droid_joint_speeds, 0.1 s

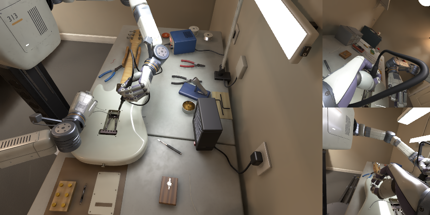R joints 45 61 -62 105 142 -68 -61, 360 -137 152, -49 49 -72, 11 86 50, 9, tips 15 33 124, 24 57 126, 6 57 125, -10 43 55, -22 42 51. L joints 92 17 -123 69 26 53 141, 528 -96 224, -73 -65 -22, -66 75 -2, 0, tips 16 -41 122, 22 -49 125, 7 -45 123, -13 -57 120, -28 -47 108. Torso joints 642. Base. Camera 806 -482 716, -19 58 -79, 95 31 0

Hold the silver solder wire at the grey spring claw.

[0.00, 0.00, 0.00, 0.00, 0.00, 0.00, 0.00, 1.00, 0.000, 0.000, 0.000, 0.000, 0.000, 0.000, 0.000, 0.000, 0.000, 0.000, 0.000, 0.000, 0.000, 0.000, 0.000, 0.00, 0.00, 0.00, 0.00, 0.00, 0.00, 0.00, 1.00, 0.000, 0.000, 0.000, 0.000, 0.000, 0.000, 0.000, 0.000, 0.000, 0.000, 0.000, 0.000, 0.000, 0.000, 0.000, 0.000, 0.000, 0.000, 0.00]
